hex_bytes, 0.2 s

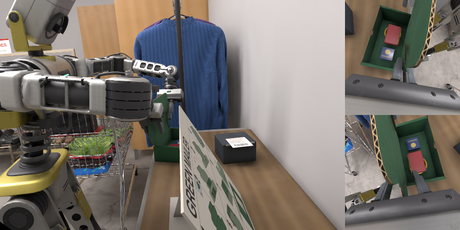R -89 294 877, 15 84 51, 96 0 -28, 50. L -39 292 1041, -14 82 -56, -97 1 25, 5. Base. Camera 423, -2 27 96, 100 7 0

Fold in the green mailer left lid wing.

67480B6FC8086158078B5800800800800800800FF6800800800
